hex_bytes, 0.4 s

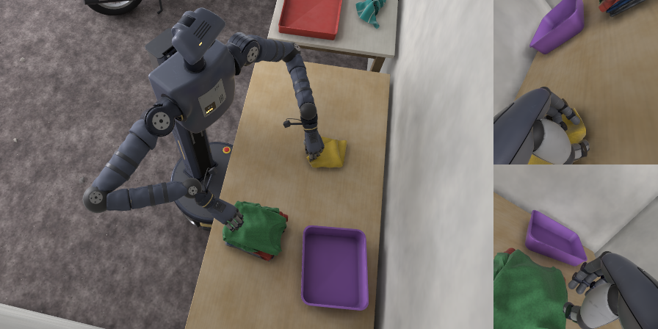R -78 1410 478, 27 95 -15, 83 -31 -46, 20, tips 15 29 124, 21 65 126, 4 65 125, -13 64 121, -27 66 109. L 246 1575 835, 2 100 -5, -27 5 96, 14, tips 15 -26 124, 15 -68 126, 6 -44 74, -10 -40 66, -21 -39 59. Base. Camera 2382, -2 89 45, 100 2 0

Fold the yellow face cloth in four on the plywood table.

800800800800800800CA58008008008008008008008008008008008008008008007FD7FB82E800800800DA1800800800800800800800800800800800800800800800800800800
